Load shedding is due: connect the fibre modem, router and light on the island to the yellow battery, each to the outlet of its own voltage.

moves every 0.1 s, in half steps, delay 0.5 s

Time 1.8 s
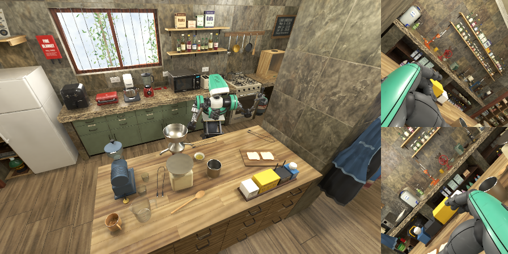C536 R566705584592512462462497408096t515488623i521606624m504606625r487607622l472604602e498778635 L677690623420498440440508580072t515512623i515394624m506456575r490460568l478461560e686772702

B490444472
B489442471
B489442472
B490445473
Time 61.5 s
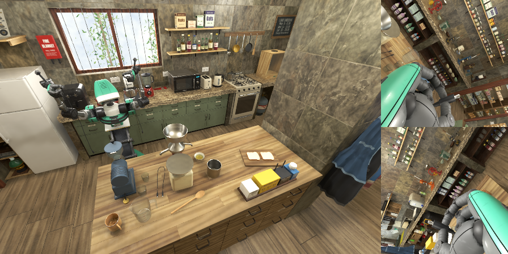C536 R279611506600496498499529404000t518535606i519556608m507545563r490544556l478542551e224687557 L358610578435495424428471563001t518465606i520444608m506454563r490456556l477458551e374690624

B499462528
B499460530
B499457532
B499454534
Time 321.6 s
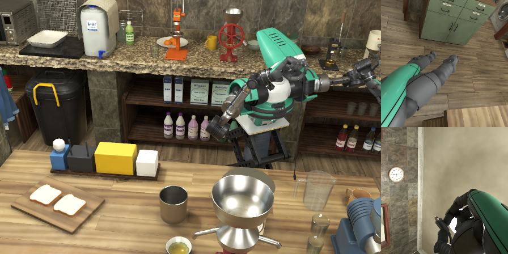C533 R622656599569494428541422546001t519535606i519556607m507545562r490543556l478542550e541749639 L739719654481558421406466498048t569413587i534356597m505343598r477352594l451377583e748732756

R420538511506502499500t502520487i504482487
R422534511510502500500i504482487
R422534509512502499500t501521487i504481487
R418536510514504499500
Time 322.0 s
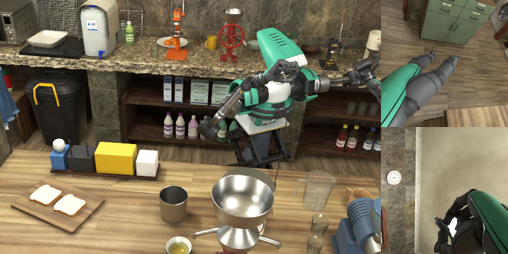C533 R613665608569492428539421547001t518535606i519556607m507545562r490543556l478542550e530758649 L738719654481558421406466498048t569413587i534356597m505343598r477352594l451377583e748732756

R414538511516506498500
R408546512520508499500
R406552513525508500500
R422546511525508500500
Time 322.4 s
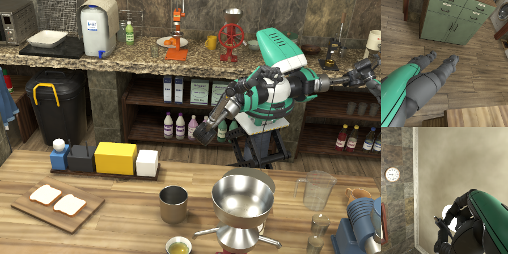C533 R597673611568495427539418542001t519535606i519556607m507545562r490543556l478542550e529771656 L739719654481558421406466498048t569413587i534356597m505343598r477352594l451377583e748732756

R442534508521508501500
R467520502
R487508499504502501500
Rt501519488
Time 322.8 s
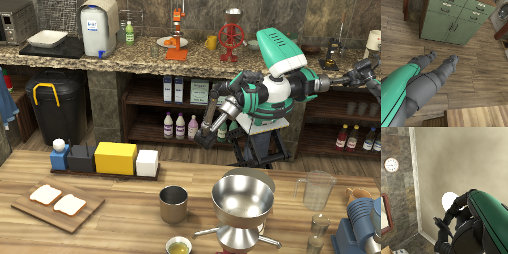C533 R576684615563505423539412526000t519536607i519556608m507545562r490543556l478542550e530781662 L738719654481558421406466498048t569413587i534356597m505343598r477352594l451377583e748732756

Rt501515491i503485490
R500498502t500511494i502489493m500500499r500501499l500501499
Rt500509495i502490494r500500499l500501500
hold
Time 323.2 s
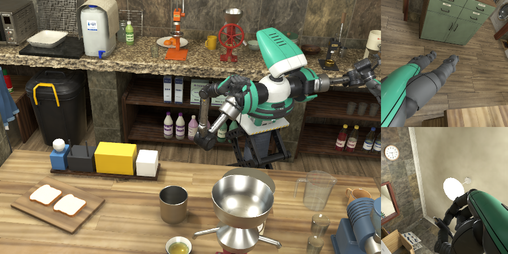C533 R570687615561511422540410519000t519536607i519556608m507545562r490543556l478542550e530784665 L738719654481558421406466498048t569413587i534356597m505343598r477352594l451377583e748732756

Rm500500501
hold
hold
hold
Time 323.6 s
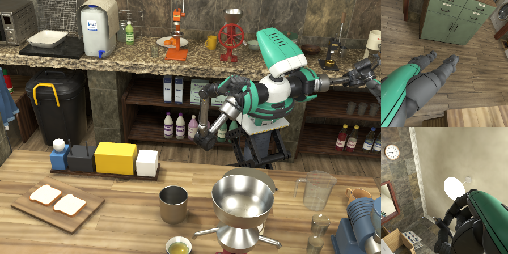C533 R570687616561511422540410519001t518535607i520556608m507545561r490544555l478543550e530784665 L738719654481558421406466498048t569413587i534356597m505343598r477352594l451377583e748732756

hold
hold
hold
hold
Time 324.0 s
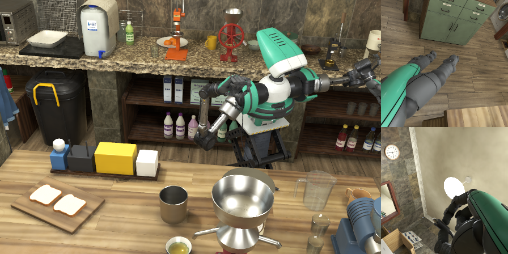C533 R571687616561511422540410519001t518535606i520556608m507545562r490543555l478543550e530784665 L738719654481558421406466498048t569413587i534356597m505343598r477352594l451377583e748732756

hold
hold
hold
hold
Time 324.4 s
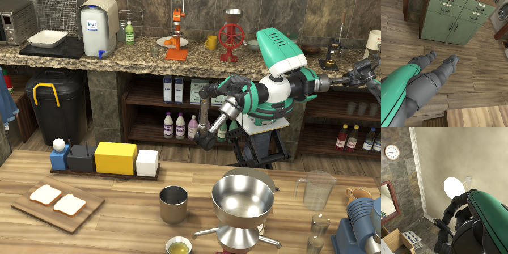C533 R571687616561511422540410519001t518535606i520556608m507545562r490543555l478543550e530784665 L738719654481558421406466498048t569413587i534356597m505343598r477352594l451377583e748732756

hold
hold
hold
hold
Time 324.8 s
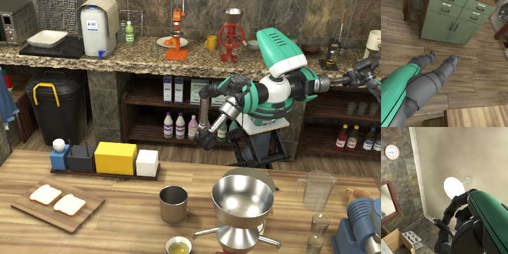C533 R570687616561511422540410519001t518535606i520556608m507545562r490543555l478543550e530784665 L738719654481558421406466498048t569413587i534356597m505343598r477352594l451377583e748732756

hold
hold
R489494515505498497500
R477488530511496493500
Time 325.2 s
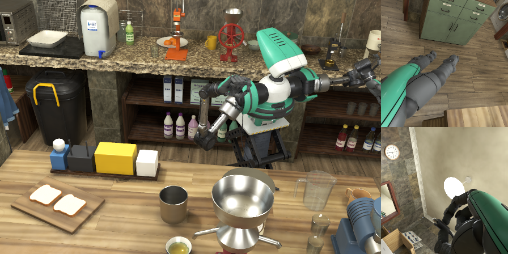C533 R570687616561511422540410519001t518535606i520556608m507545562r490543555l478543550e530784665 L738719654481558421406466498048t569413587i534356597m505343598r477352594l451377583e748732756

R461482551518496491500
R450476566524494490500
R446474573526494489500t501511495i501489493r500500501l501499501
R444474574526496489500t501513493i501487491
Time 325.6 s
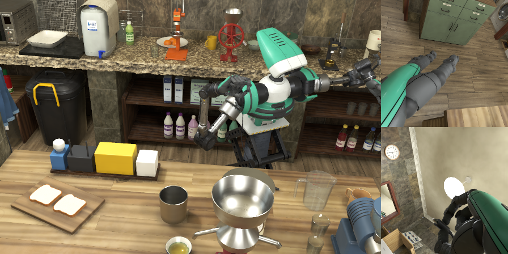C533 R570687617562511422539410518001t518535606i520556608m507545562r490543555l478543550e530784665 L739719654481558421406466498048t569413587i534356597m505343598r477352594l451377583e748732756

R444476572527498491500t502515492i500485489e464460511
R443482570525500494500t503516491i499484488
R437496563526504496500t504519489i502482486
R433512554526508498500t505521487i504480484
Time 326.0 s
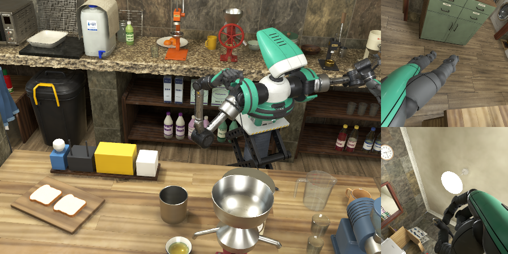C533 R561683629565519427532405504000t518535606i522556608m507545562r490543555l478542550e525779666 L738719654481558421406466498048t569413587i534356597m505343598r477352594l451377583e748732756

R435536530527512500500t504521487i504480485
R442556506527514502500
R453568483527518502500
R464572470526522504500
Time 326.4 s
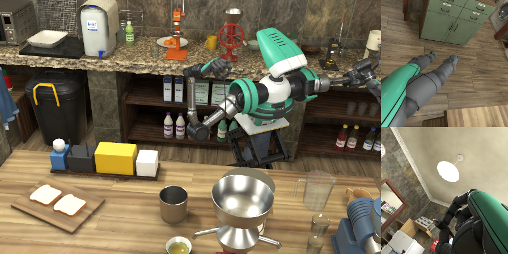C533 R548680644566528430526405486000t517535607i519556608m507545562r490543556l478542551e519772668 L739719654481558421406466498048t569413587i534356597m505343598r477352594l451377583e748732756

R472574462527524508500
R475574459527524508500
R475572459527524508500
R475572457527524510500e504532532
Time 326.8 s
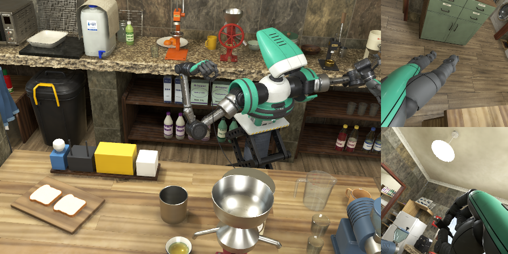C533 R536691647559541431523409466000t519535607i519556608m507545562r490543556l478542551e518773670 L738719654481558421406466498048t569413587i534356597m505343598r477352594l451377583e748732756

R477572456528524512500e496530552
R477574456530526511500e497528554
R475574457528524514500e500520543
R475574459528522514500
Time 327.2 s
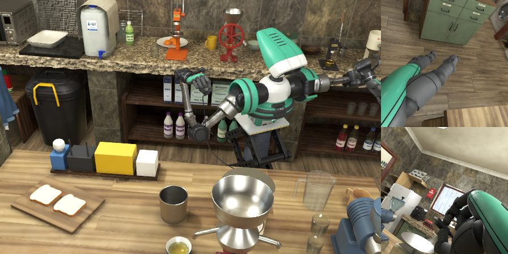C533 R529709637543558431518420443000t519535607i519556608m507545562r490543556l478542551e521780674 L739719654481558421406466498048t569413587i534356597m505343598r477352594l451377583e748732756

R475574459529522516500
R473576459531522515500
R474576461529520516500
R474578463529520516500
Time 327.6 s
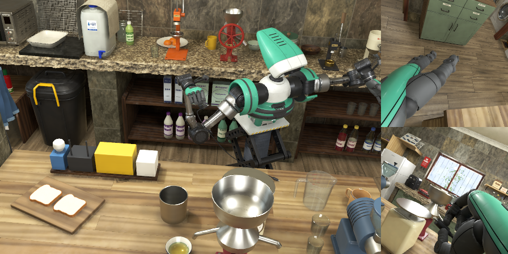C533 R523726628526575439513435425000t519535607i519556608m507545562r490543556l478542551e521786683 L738719654481558421406466498048t569413587i534356597m505343598r477352594l451377583e748732756

R472578464529520518500
R472578464527520518500
R474578463525520518500
R476580463525520518500
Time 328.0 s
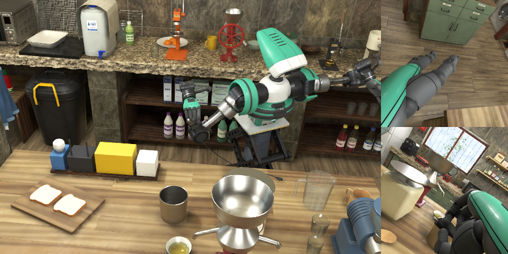C533 R517740621512587452508451413000t519535607i519556608m507545562r490543556l478542551e522789690 L738719654481558421406466498048t569413587i534356597m505343598r477352594l451377583e748732756

R480580462523520519500
R488580458523522517500
R496578451521524518500
R507574445519524518500e479472489
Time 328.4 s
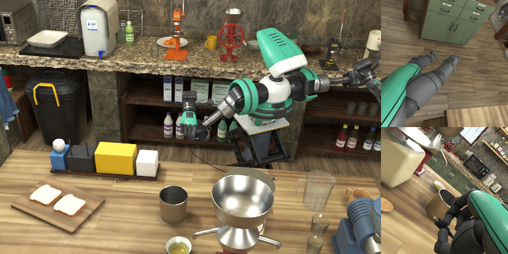C533 R510760614493596473498472404000t519535607i519556608m507545562r490543556l478542551e521789696 L738719654481558421406466498048t569413587i534356597m505343598r477352594l451377583e748732756

R518572440519524518500
R528570437518524516500t501521487
R529572443516524517500
R523574453514524515500
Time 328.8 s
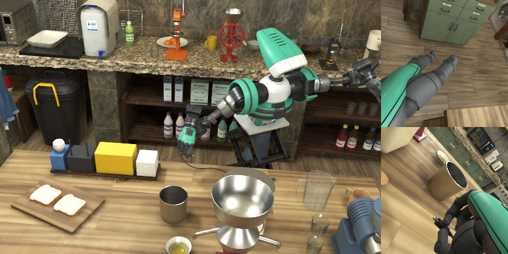C533 R507775607480597489487487402000t519535607i519556608m507545562r490543556l478542551e518787698 L738719654481558421406466498048t569413587i534356597m505343598r477352594l451377583e748732756

R514562472506516509500
R505542488
R503522497
Rt501517491i504483488r500500499l500500499
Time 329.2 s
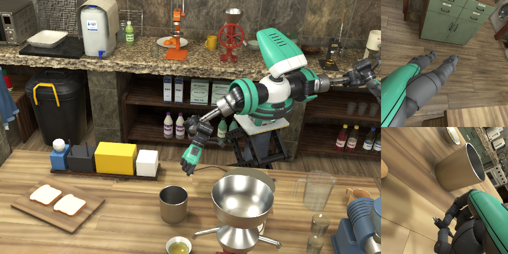C533 R510790595468594508471498404000t518535607i519556608m507545562r490543556l478542551e514779690 L738719654481558421406466498048t569413587i534356597m505343598r477352594l451377583e748732755

Rt500512494i503487491m500500499l500501499
R500498500t500509496i502490493
hold
R500500500
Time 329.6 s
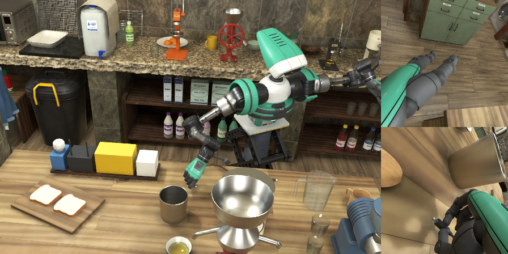C533 R512800592465593514464500407000t518535607i519556608m507545562r490543556l478542551e514778687 L738719654481558421406466498048t569413587i534356597m505343598r477352594l451377583e749732755

R500504500
R500510500
R500512500
R500512500
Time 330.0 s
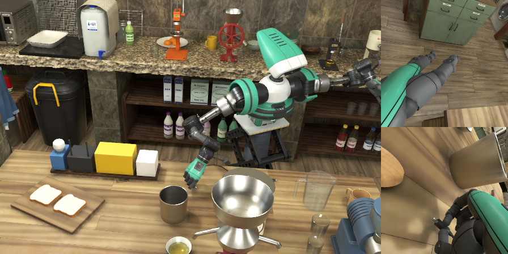C533 R512800592465593513464500407001t518535607i518556608m507545562r490543555l478543550e514778687 L738719654481558421406466498048t569413587i534356597m505343598r477352594l451377583e748732755

R500512502
R500512502
R500498500t500510495m500500501l500499501
Rt501512494i503488492
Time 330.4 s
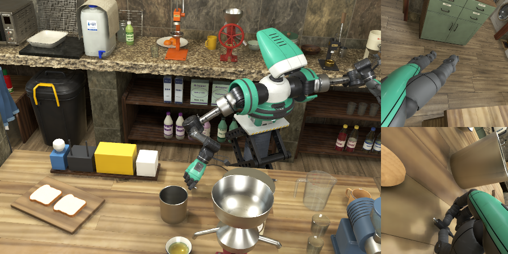C533 R512802592465593513464499407001t518535607i519556608m507545561r490543555l478543550e514778687 L738719654481558421406466498048t569413587i534356597m505343598r477352594l451377583e748732755

hold
hold
hold
hold
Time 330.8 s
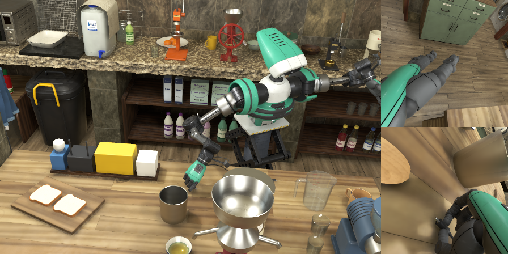C533 R512803592465593513464500407001t517535607i519556608m507545562r490543555l478542550e514779688 L738719654481558421406466498048t569413587i534356597m505343598r477352594l451377583e748732755

R500500500t501510495
Rt500509496i502489493
hold
hold
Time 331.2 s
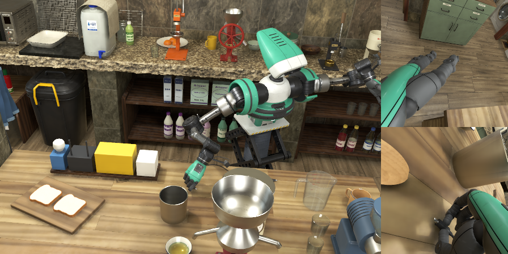C533 R512803592465593513464500407001t517535607i518556608m507545562r490543555l478542551e514779688 L738719654481558421406466498048t569413587i534356597m505343598r477352594l451377583e748732755

hold
hold
Rt504509496i497491493
R500500500t502504498i497495497
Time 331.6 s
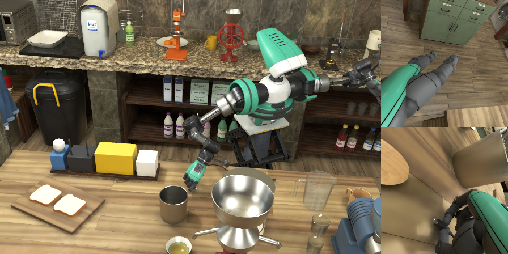C533 R512803592465593513464500407000t516535607i523555608m507545562r490543555l478542551e514779688 L738719654481558421406466498048t569413587i534356597m505343598r477352594l451377583e748732755

R500502500t499500500i500499500
Rt500499500i501500500
R500502500t500499500i502501500
R500502500t500498500i501502500
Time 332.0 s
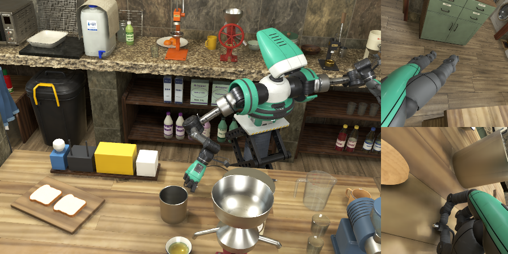C533 R512803592465593513464500407000t515536606i524555608m507545562r490543555l478542551e514779688 L738719654481558421406466498048t569413587i534356597m505343598r477352594l451377583e748732755

R500498500t500497501i501504500
R506486501t501493500i497511500m500499505r500499502l500500501
R518468500498498499500t502495500i495511500m500499506r500498506l501498505
R542458504492494492500t502498499i495505500m500500506r500496506l501499504
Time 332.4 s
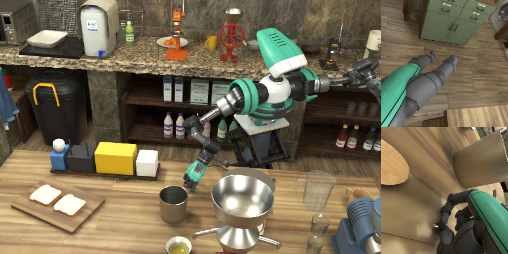C533 R512803592465593513464499407001t515534607i524556608m507545562r490543555l478542551e514779688 L738719654481558421406466498048t569413587i534356597m505343598r477352594l451377583e748732755

R571460513488490484500i497500500m499500506r500498506l501498505
R590468523485486479500i498498500m499499505r500500504l501499504
R596474530482486476500i498499500m500499504r500501504l501499504e516532525
R597478534481486474500r500500502l500500502
